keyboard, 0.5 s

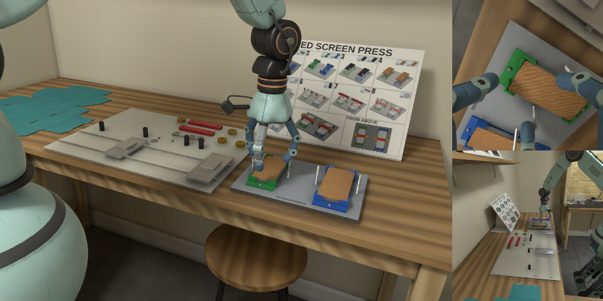R 98 352 722, 0 100 -2, 41 1 91, 72, tips 0 -44 147, 38 22 146, -38 22 147. Base. Camera 424, 1 42 91, 100 -3 0

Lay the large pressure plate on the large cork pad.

> a67 r27 w3 e1 z3
